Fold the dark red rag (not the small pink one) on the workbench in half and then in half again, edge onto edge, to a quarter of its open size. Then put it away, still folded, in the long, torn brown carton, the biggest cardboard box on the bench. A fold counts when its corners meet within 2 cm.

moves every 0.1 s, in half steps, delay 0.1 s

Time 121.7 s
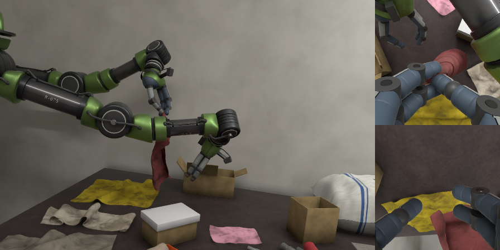C508 R508583519454588510479500402032t500475645i512524647m488524646e444536485 L477531517536589473441500420000t500501644i512495648m488500646e389516556

hold
hold
hold
hold
hold
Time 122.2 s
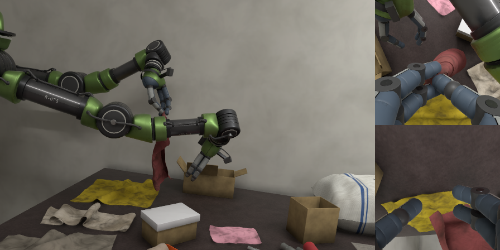C508 R508583519454588510479500402032t500475645i512524647m488524646e444536485 L477531517536589473441500420000t500501644i512495648m488500646e389516556

hold
hold
hold
hold
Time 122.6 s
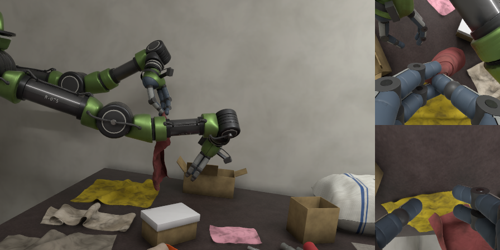C508 R508583519454588510479500402032t500475645i512524647m488524646e444536485 L477531517536589473441500420000t500501644i512495648m488500646e389516556

hold
hold
hold
hold
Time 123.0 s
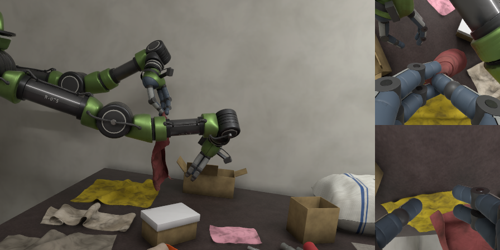C508 R508583519454588510479500402032t500475645i512524647m488524646e444536485 L477531517536589473441500420000t500501644i512495648m488499646e389516556

hold
hold
hold
hold
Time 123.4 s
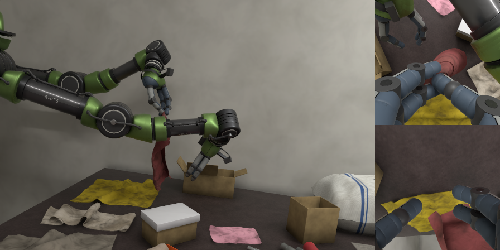C508 R508583519454588510479500402032t500475645i512524647m488524646e444536485 L477531517536589473441500420000t500501644i512495648m488499646e389516556

hold
R470504507509502500500
R447510515518504499500
R426518518525506500500
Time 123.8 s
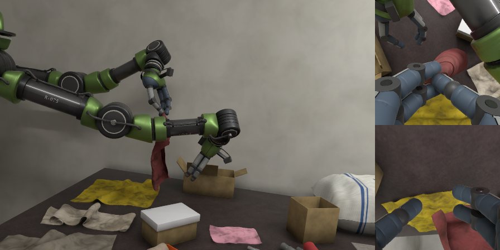C508 R508583519454588511479501402032t500475645i512524647m488524646e443537485 L477531517536589473441500420000t500501644i512495648m488499646e389516556

R423518517526504502500
R429514516520502503500
R437510514
R445504512
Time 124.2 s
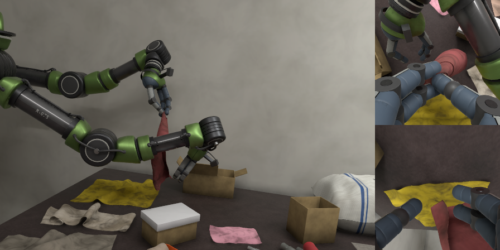C508 R496586523455586524476515404032t500475645i512524647m488524646e433559483 L477531517536589473441500420000t500501644i512495648m488499646e389516556

R451502511
R465500508
hold
hold
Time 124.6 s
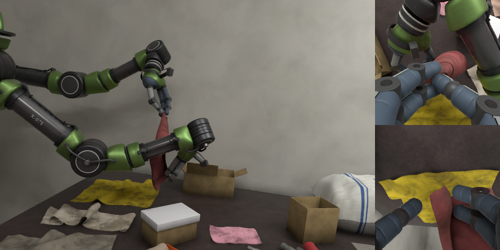C508 R488587525454585526476516404032t500475645i512524647m488524646e427566483 L477531517536589473441500420000t500501644i512495648m488499646e389516556

hold
hold
hold
hold
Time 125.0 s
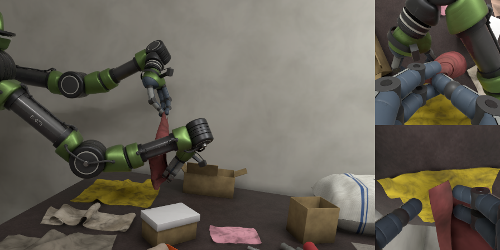C508 R487587525454585526476516404032t500475645i512524647m488524646e426567483 L477531517536589473441500420000t500501644i512495648m488499646e389516556

R500498500
hold
hold
hold
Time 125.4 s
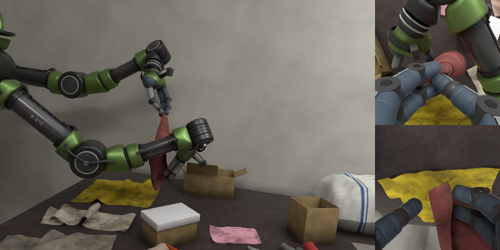C508 R488587525454585526476516404032t500475645i512524647m488524646e427567483 L477531517536589473441500420000t500501644i512495648m488499646e389516556

hold
hold
hold
hold
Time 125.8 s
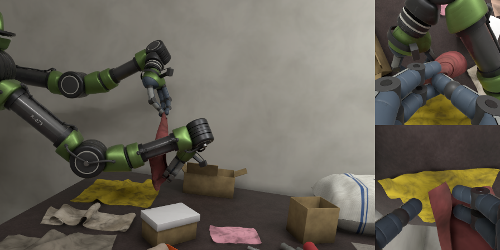C508 R488587525454585526476516404032t500475645i512524647m488524646e427567483 L477531517536589473441500420000t500501644i512495648m488499646e389516556

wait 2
Rt500502500i500496499m500498500
Rt500505500i500494499m500496500
hold
Rt500505500i500495500m500496500
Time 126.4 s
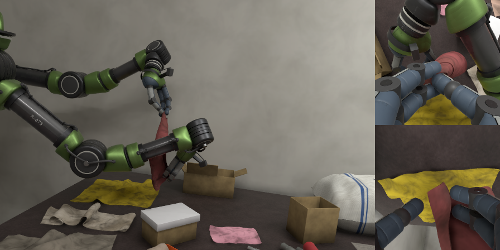C508 R488587525454585526476516404027t500477645i512521646m488522646e427567483 L477531517536589473441500420000t500501644i512495648m488499646e389516556

Rt500505500i500496500m500496500
Rt500505500i500496500m500496500
Rt500505500i500495500m500496500
Rt500505500m500496500
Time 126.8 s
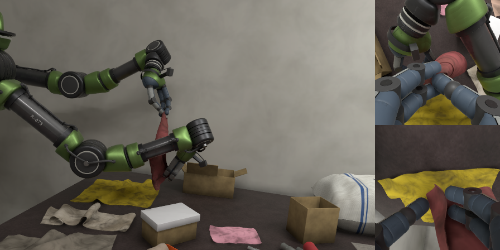C508 R488587525454585526476516404017t500483645i512516646m488518646e427567483 L477531517536589473441500420000t500501644i512495648m488499646e389516556

Rt500505500i500496500m500496500
Rt500505500i500495500m500496500
Rt500505500i500495500m500496500
Rt500505500i500495500m500496500
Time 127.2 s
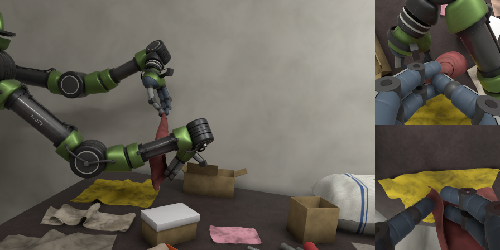C508 R488587525454585526476516404006t500489645i512511647m488513646e427567483 L477531517536589473441500420000t500501644i512495648m488499646e389516556

Rt500505500i500495500m500496500
Rt500505500i500495500m500496500
Rt500505500i500495500m500496500
Rt500505500i500494500m500495500
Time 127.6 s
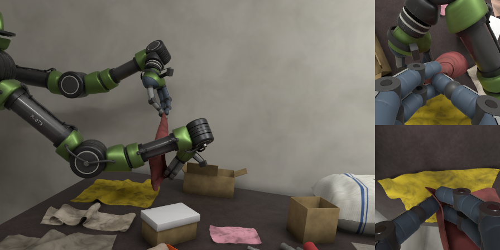C508 R488587525454585526476516404000t500493646i512507647m488509647e427567483 L477531517536589473441500420000t500501644i512495648m488499646e389516556

Rt500505499i500493499m500495500
Rt500502499m500494500
Ri500495498m500493499
Rt500505498m500497499
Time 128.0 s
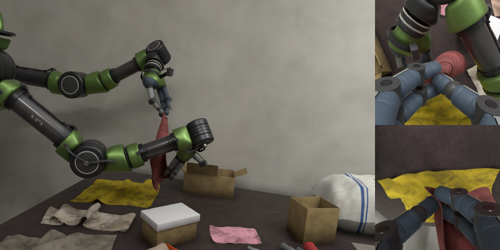C508 R488587525454585526476516404000t500493647i512505648m488507648e427567483 L477531517536589473441500420000t500501644i512495648m488500646e389516556

Rt500509496i500493497m500495497
Rt500512495i500491496m500493496
Rt500514494i500489495m500491496
hold
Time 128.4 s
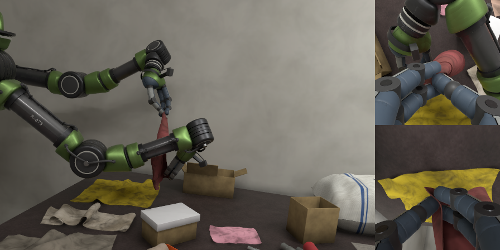C508 R488587525454585526476516404000t500493647i512505648m488506647e427567483 L477531517536589473441500420000t500501644i512495648m488500646e389516556

hold
hold
hold
hold
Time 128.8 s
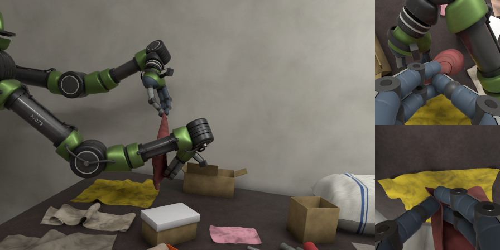C508 R488587525454585526476516404000t500494647i512505648m488507648e427567483 L477531517536589473441500420000t500501644i512495648m488500646e389516556

hold
hold
hold
hold
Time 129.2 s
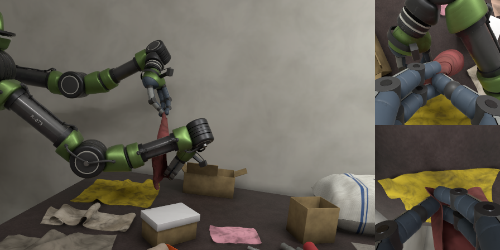C508 R488587525454585526476516404000t500494647i512505648m488507648e427567483 L477531517536589473441500420000t500501644i512495648m488500646e389516556

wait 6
R523488496493502488500 L496504505500496500500
R549478494487502473500 L498508508501492502500
R570470491482502464500 L498514513502488504500
R577468490481500460500 L499514514502486504500
R577468487481500460500 L498516513504486503500
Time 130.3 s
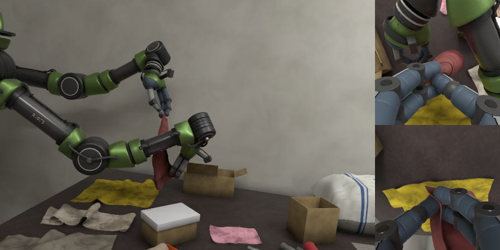C508 R494585524464591521477513404000t500494647i512505648m488507648e429564484 L477532518536590475443500418000t500501644i512495648m488500646e388518556

R577468487480500459500 L498516513504486503500
R576468488480502459500 L498516513502486504500
R572464490480502459500 L499520514502486504500
R569462492482502460500 L500524516502486504500
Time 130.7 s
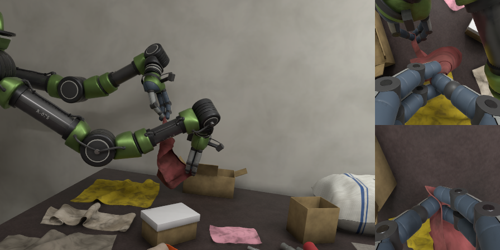C508 R508580521485598509479506402000t500494647i512505648m488507648e433557486 L478535520537591479450500413000t500501644i512495648m488500646e388521556

R567460493484500459500 L500528516502486504500
R562456493487500459500 L501534518502484504500
R559452495490500457500 L501538518501482506500
R553448496491500459500 L500542521501482506500
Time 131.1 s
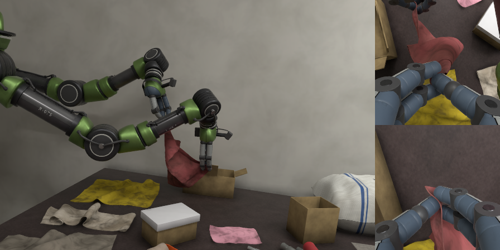C508 R521574519508600499479501402000t500494647i512505648m488507648e435554488 L479540523536592483458500409000t500501644i512495648m488500646e387525557

R551448497493500458500 L501548522501480506500
R549446498493500458500 L501550522503480505500
R549446498493502458500 L502552524503480505500
R549446498493502458500 L501552522503482505500
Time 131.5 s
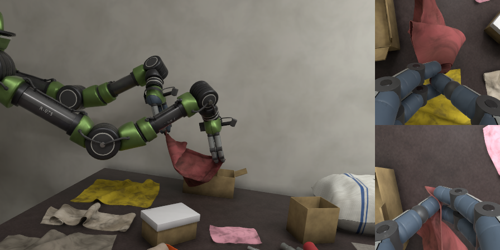C508 R531566518531595494479501402000t500494647i512505648m488507648e435554489 L479548526534593488468500405000t500501644i512495648m488500646e386530558

R546448497492500461500 L501548522503482505500
R533462498494500472500 L500534516
hold
L496504502500498500500
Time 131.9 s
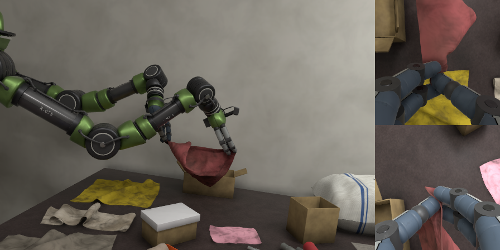C508 R539558517551586489479500402000t500494647i512505648m488507648e434554491 L480556530532594493478500403000t500501644i512495648m488500646e385534558

hold
R497498499 L496498500
hold
hold
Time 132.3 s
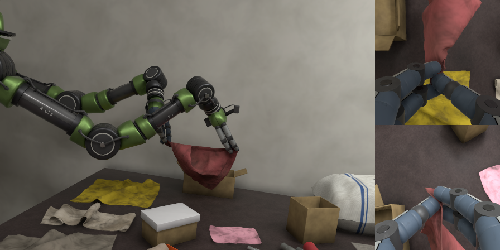C508 R540557517553584489479500402000t500494647i512505648m488507648e434554491 L480557530532594493478500402000t500501644i512495648m488500646e385535558

hold
hold
hold
hold
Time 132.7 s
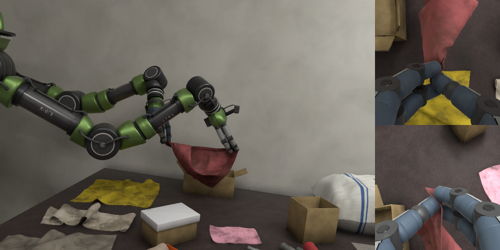C508 R540557517553584489479500402000t500494647i512505648m488507648e434554491 L480557530532594493478500402000t500501644i512495648m488500646e385535559

hold
hold
hold
hold
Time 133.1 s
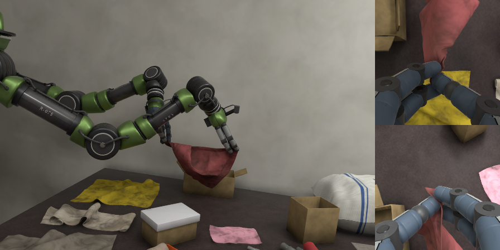C508 R540557517553584489479500402000t500494647i512505648m488507648e434554491 L480557530532594493478500402000t500501644i512495648m488500646e385535559

hold
hold
hold
hold
